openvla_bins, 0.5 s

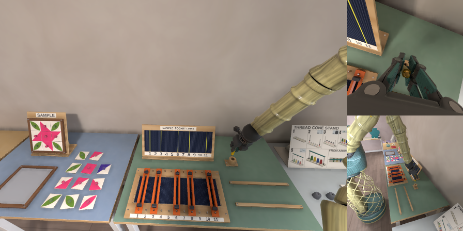R 371 195 886, 0 49 87, 100 0 0, 13. Base. Camera 833, 0 -81 -59

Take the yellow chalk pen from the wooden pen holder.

39 134 112 127 84 96 0 128 128 128
